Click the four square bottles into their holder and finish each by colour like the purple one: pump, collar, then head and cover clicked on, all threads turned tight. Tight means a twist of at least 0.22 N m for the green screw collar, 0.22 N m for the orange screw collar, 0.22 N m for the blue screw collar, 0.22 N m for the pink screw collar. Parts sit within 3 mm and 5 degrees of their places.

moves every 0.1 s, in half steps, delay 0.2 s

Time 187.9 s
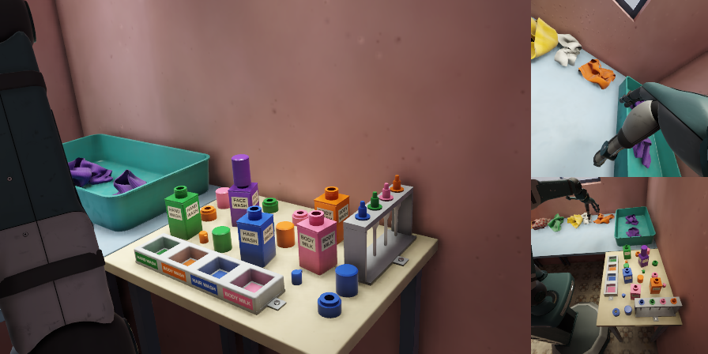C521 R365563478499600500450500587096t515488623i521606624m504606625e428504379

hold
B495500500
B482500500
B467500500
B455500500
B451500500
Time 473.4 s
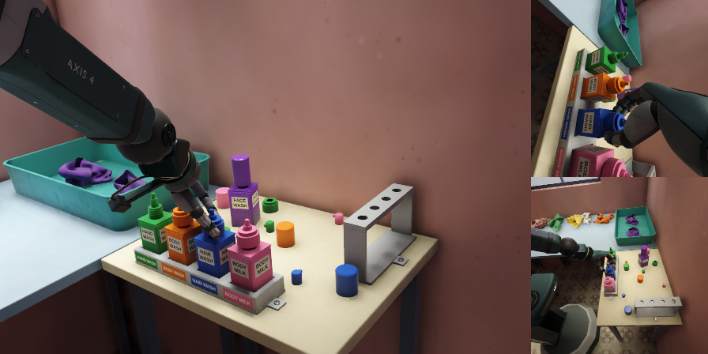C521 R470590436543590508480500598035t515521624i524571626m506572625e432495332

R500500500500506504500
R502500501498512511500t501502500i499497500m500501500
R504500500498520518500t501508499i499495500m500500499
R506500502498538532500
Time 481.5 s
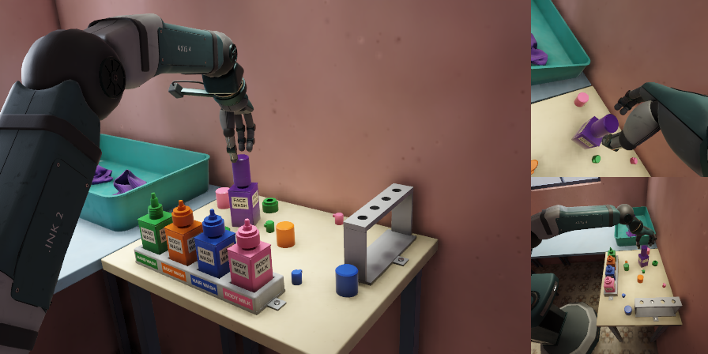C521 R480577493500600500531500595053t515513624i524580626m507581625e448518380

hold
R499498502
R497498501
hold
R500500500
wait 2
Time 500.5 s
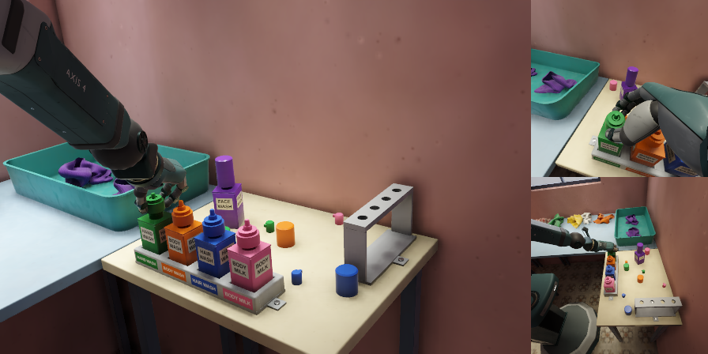C521 R442588459461584539571500571030t515525624i524569626m507569624e433497343

hold
R497502501
Ri499492498m500494500
hold
R497502501
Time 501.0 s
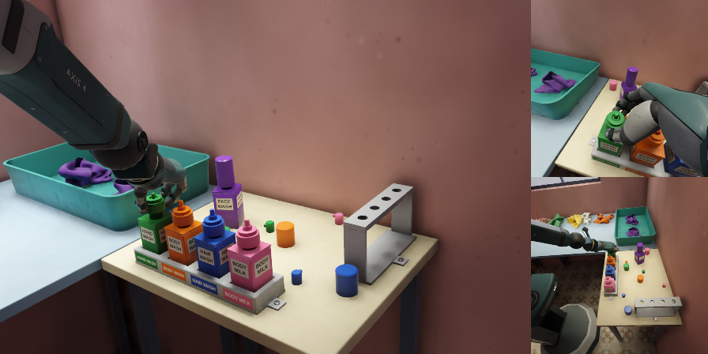C521 R442588459461584538571500571029t515525624i524569626m507569624e433497343

hold
Rt501511498i499494499m500496500
R496502502497496498500t500504500i500498500m500498500
R495500504492488490500t500499500i500501500m500501500
R493498507477462469500t500497500i500503500m500503500
R491496511465434447500t500496500i500504500m500504500
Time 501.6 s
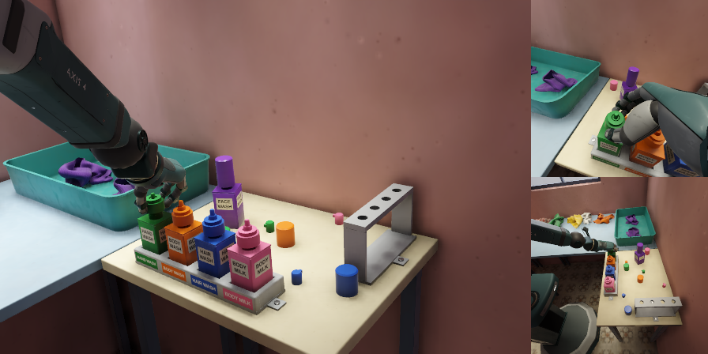C521 R442588459462585537570500572030t515524625i525569626m507569625e433497344

R489498510467416436500
R488496507479410434500i500503500m500501500
R487498501493408434500i499501499
R488500497504408431500
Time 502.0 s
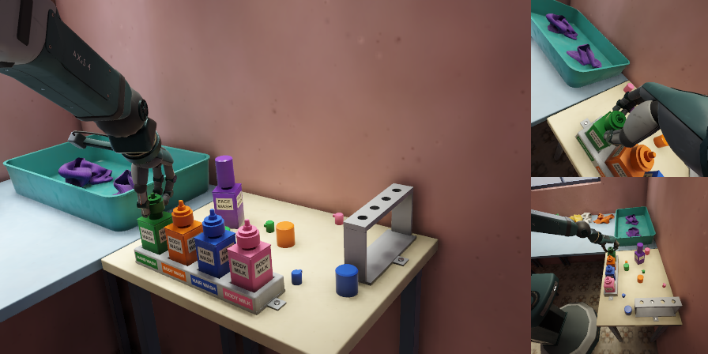C521 R441588459491600503524499597038t515520625i525574626m507573625e433498349

R488502492517412430500
R489504491525424433500
R493504493518454457500m500501500
R497500498507484485500
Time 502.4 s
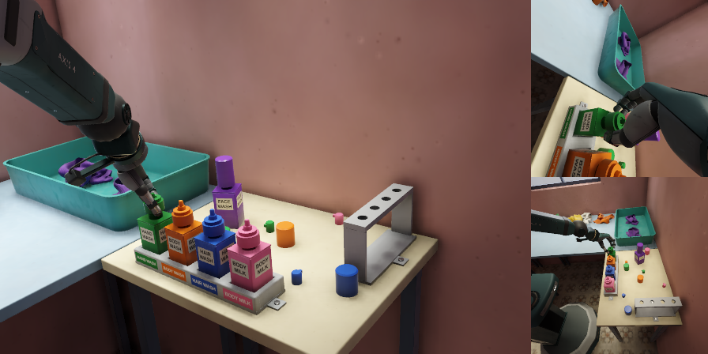C521 R441588459538591519458499591039t515520625i524574625m507573625e431498348

hold
R500500500500500500500
hold
Rt500506499i500495500m500496500
R500500500499502502500
R500500500497504505500m500496500
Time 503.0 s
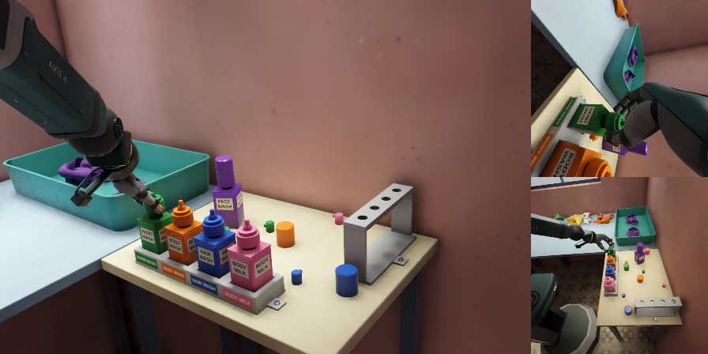C521 R440588459546584530446500584040t515520625i524574625m507574625e431497345

R502500501491514513500t500499500i500495500m500496500
R504498505486526525500t500499500i500501500m500496500
R507496507485548542500t500503500i500499500m500499500
R510496507482570557500t501509499i499497499m500498499
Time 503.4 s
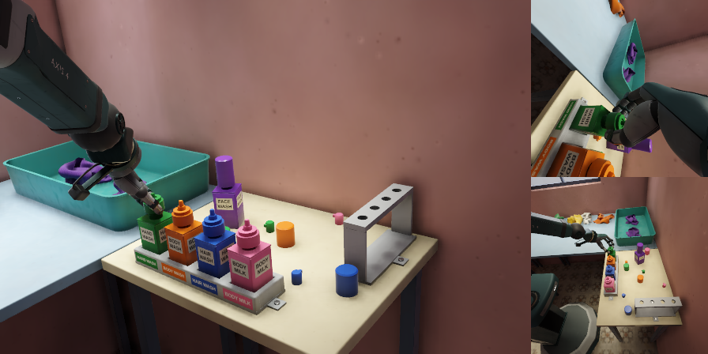C521 R440588459541588523452500588033t515522624i524569626m507570625e431497346

R512498503488580563500t501512498i499495499m499496498
R512500500498586563500t501508498
R511500498510586561500
R510502495520584561500t502508498m500496499
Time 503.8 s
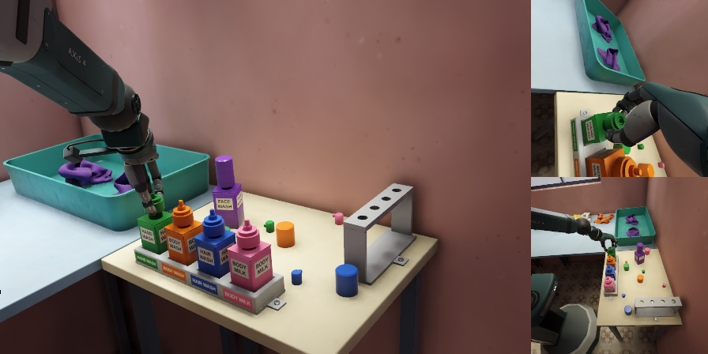C521 R441588459506600500503499600030t514524624i524569625m506569625e432499350

R509504489532580561500t502509498
R509506489539572558500t503511498i500495499m500495499
R505504492526544538500i499494498
hold
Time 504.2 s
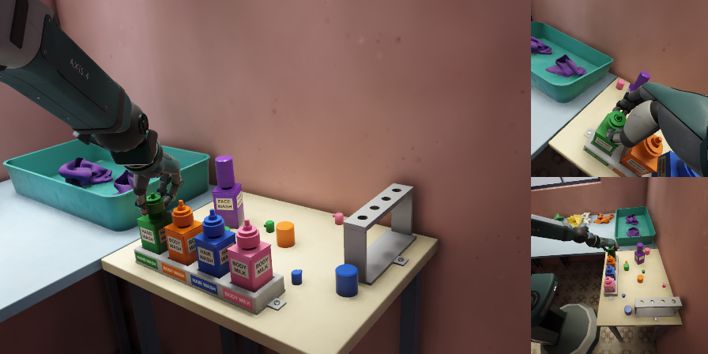C521 R441588459467590527561499579030t514524624i524569625m506569624e433498346

R501500498502502501500
hold
hold
R500500500497496498500t501508499i499495499m500497500
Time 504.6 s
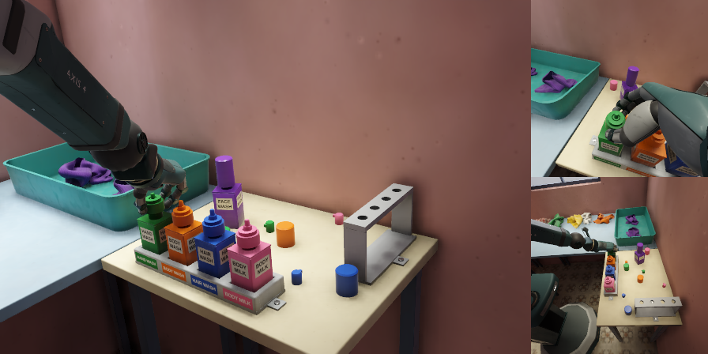C521 R442588459461584538571500571030t515524624i524569625m506569624e433497344

R499498502492488490500t500503500i500498500m500499500
R494496506478462467500t500499500i500501500m500501500
R491496511464434446500t499497500i500503500m500503500
R489496510467418436500
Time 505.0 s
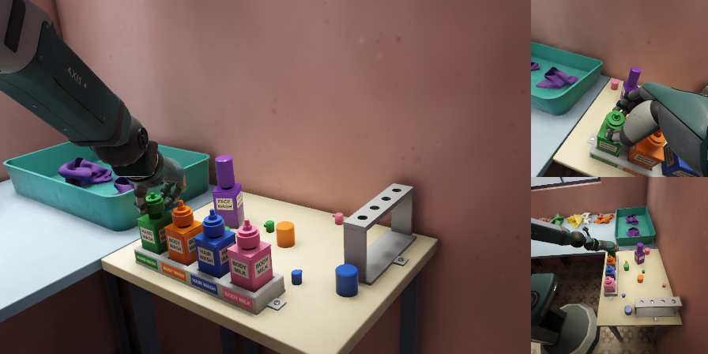C521 R442588459463586534568500574031t516523624i524570625m506569624e433497344

R487496506479410434500
R487498501491408432500
R488502497504408431500i500501500
R488504492517412430500m500501501
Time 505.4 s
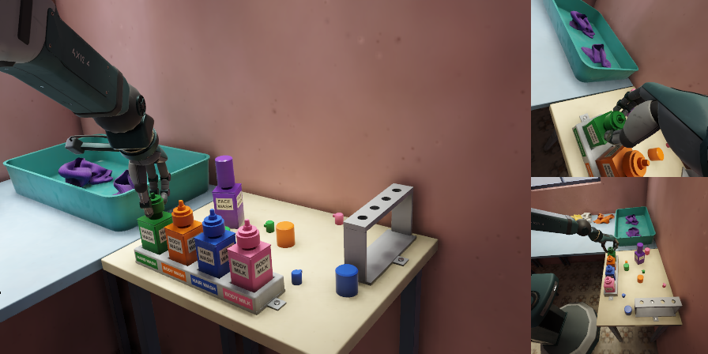C521 R441588459503600501507499600036t515521624i524572625m506572624e433499350

R489502491525422433500t500499500i500501500
R493502493518454457500m501502501
R497502498507484485500
hold
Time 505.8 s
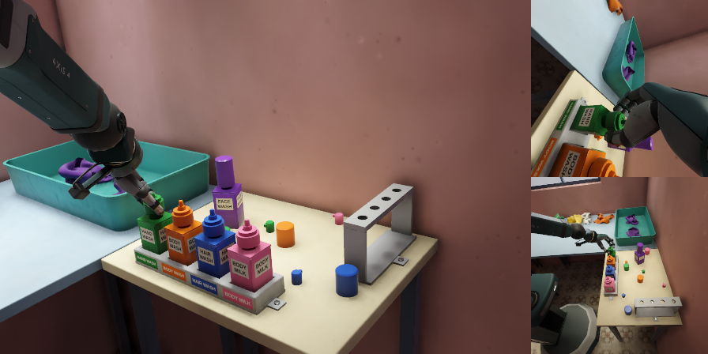C521 R441588459542588524452499588038t515520624i524573625m506573625e431498346

R500500500
hold
hold
R500500500500500500500
R501500498
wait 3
R500498500499502502500t500506500i500495500m500495500
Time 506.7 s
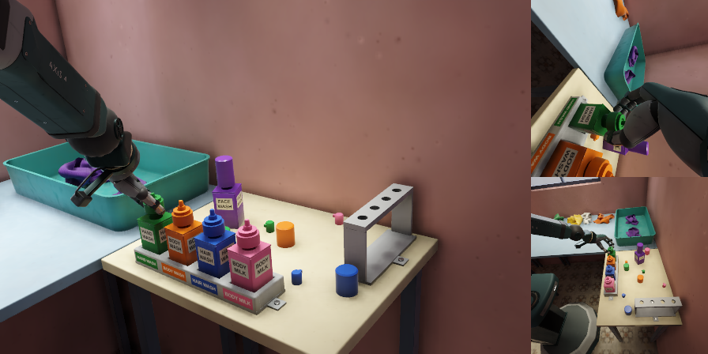C521 R441588459546584529446500584039t515520624i524574625m507574625e431497345

R502498501497504505500
R502498504494512513500i500495500m500495500
R504498505489526524500t500501500i500499500m500498500
R508498505483548544500t501507498i499497499m499497498
R510498507482570557500t502512497i499495499m499495498
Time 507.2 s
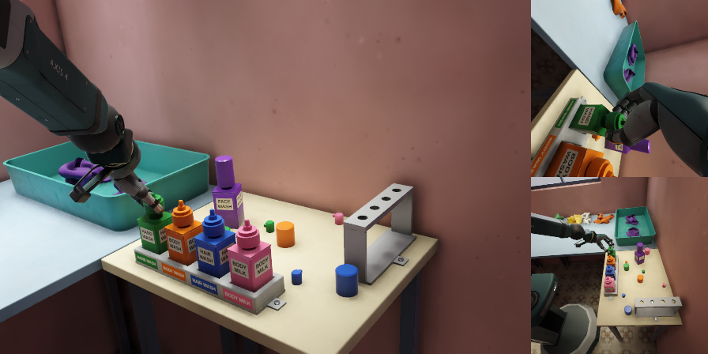C521 R441588459543587525450500586032t515523625i524570626m507571626e431497345

R511498505488580563500t502513497i499494499m499494498
R511498502498586563500t502513497i499493498m500494498
R511500498510586561500
R512502493520584561500t503511498i499494499m500495499
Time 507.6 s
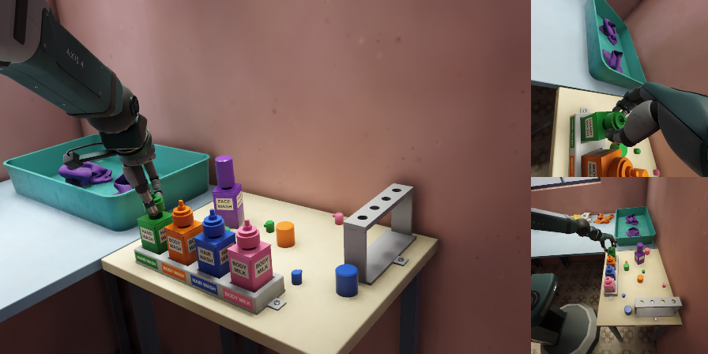C521 R441588459517598503487499599030t514525624i524570625m506570625e432499350

R510504492531580563500t503510498i499495499m500496500
R509506489537572560500t502509498i499495499
R505504492527542536500t502511498
R502502497510514514500t502512497i499494498m500495499
